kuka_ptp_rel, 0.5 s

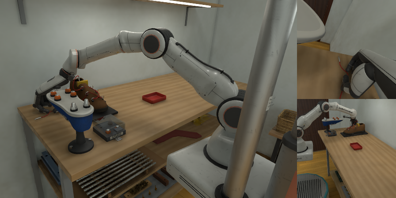R joints -27 52 59 20 51 -72, 720 454 -1, 1 1 -100, 40 92 1, 3, tips 24 49 154, 25 85 156, 9 62 105, -14 57 93, -30 56 85. Torso joints 390. Base. Camera -253 597 445, 75 -55 -37, -58 -82 4

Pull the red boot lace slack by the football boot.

PTP_REL {A1 -1.57, A2 -0.65, A3 1.41, A4 0.73, A5 -0.37, A6 -0.88}
GRIP(3.6)
SET_thumb({thumb_x -0.4, thumb_y -0.9, thumb_z -0.2})
